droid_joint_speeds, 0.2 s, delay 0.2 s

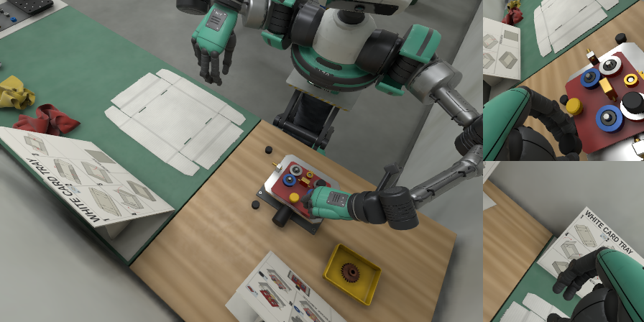R joints 119 52 -65 109 83 -104 55, 469 -179 359, 0 0 -100, 100 -1 0, 23, tips 15 28 124, 24 66 126, 6 66 125, -10 40 66, -21 39 60. L joints 108 50 -95 82 126 -73 -60, 548 177 139, 0 1 -100, -5 100 1, 19, tips 14 -28 124, 24 -62 126, 6 -62 125, -10 -41 57, -21 -41 52. Torso joints 219. Base. Camera 842 97 766, -43 -24 -87, -53 85 3

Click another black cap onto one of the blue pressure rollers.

[0.00, -0.01, 0.00, 0.00, 0.00, 0.00, 0.01, 0.76, 0.000, 0.000, 0.000, 0.000, 0.000, 0.000, 0.000, 0.000, 0.000, 0.000, 0.000, 0.000, 0.000, 0.000, 0.000, -0.06, 0.10, -0.06, 0.21, -0.13, 0.19, 0.13, 0.97, 0.000, 0.000, 0.000, 0.000, 0.000, 0.000, 0.002, 0.001, 0.005, 0.000, 0.000, 0.000, 0.000, 0.000, 0.000, 0.000, 0.000, 0.000, 0.00]
